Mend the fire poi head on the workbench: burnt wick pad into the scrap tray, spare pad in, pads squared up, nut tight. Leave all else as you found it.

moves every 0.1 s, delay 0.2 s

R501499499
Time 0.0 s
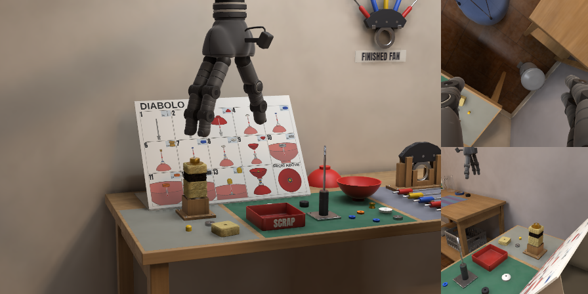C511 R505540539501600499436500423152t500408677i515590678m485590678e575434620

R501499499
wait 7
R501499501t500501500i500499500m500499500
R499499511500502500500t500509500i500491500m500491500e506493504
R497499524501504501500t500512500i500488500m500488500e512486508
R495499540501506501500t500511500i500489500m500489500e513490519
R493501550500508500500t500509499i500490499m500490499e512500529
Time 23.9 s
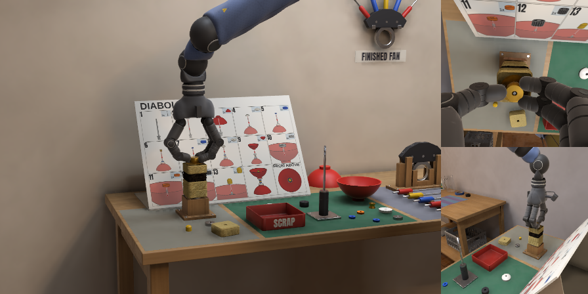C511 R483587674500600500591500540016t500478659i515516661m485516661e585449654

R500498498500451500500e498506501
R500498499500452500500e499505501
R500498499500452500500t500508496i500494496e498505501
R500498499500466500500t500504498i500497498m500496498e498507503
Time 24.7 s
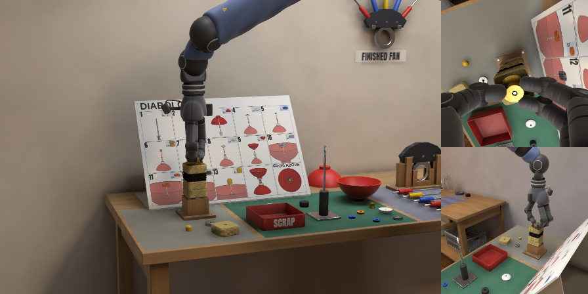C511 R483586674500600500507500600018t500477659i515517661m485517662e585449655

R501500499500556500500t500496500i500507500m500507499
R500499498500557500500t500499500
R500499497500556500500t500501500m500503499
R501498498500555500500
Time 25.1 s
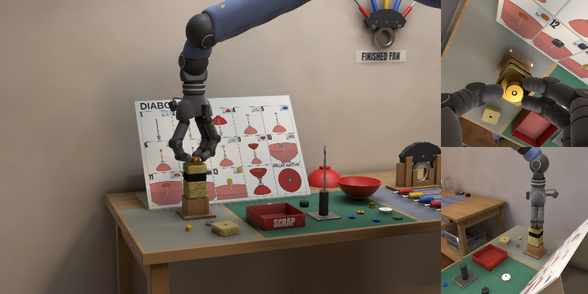C511 R483586674500600500574500567027t500473659i515522661m485523661e587457663

R501499499500556500500i500500499
R501500499500555500500
R500499498500553500500e497521505
R500499498500552500500
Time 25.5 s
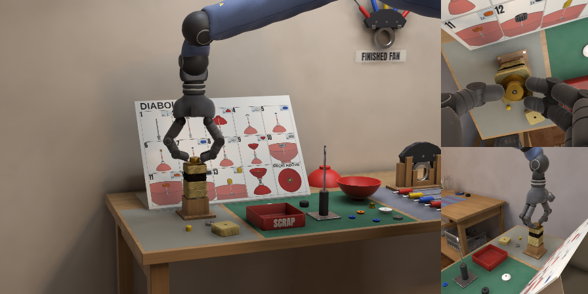C511 R483586674500600500600500490028t500474659i515524660m485525661e589466669

R500499498500553500500
R501500498500553500500
R500499498500552500500
R500499498500550500500e495516500
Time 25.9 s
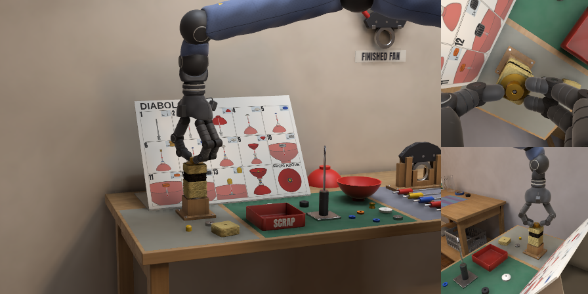C511 R483586674499600499563500423028t500474659i515524660m485525661e590474673

R501499498501550500500
R501498498501551500500
R501499499500551500500
R500499499500551500500
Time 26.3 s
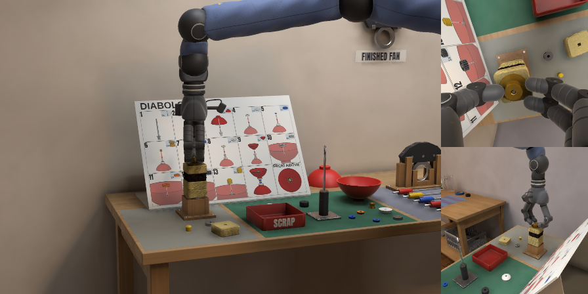C511 R483586674500600500493500400028t500474659i515524660m485525661e590480675

R500499498500550500500
R500499497500550500500e497511498
R500499499500548501500e498506499
R500498499500548500500e496503496
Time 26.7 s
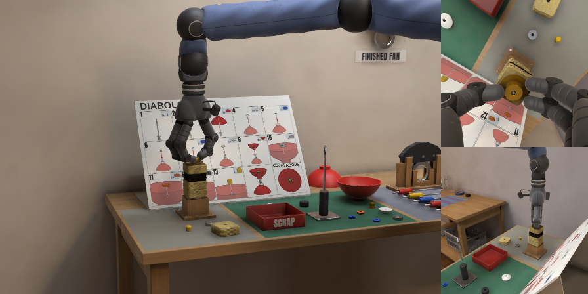C511 R483586674500600500427500432028t500474659i515524660m485525661e590487677

R501498498500548500500t500505499i500495500m500494499e497503497
R501499498500549500500t500505499e497502497
R501499499500549500500t500501500e498504498
R500499498500549500500t500498500i500495500m500495500e497504497
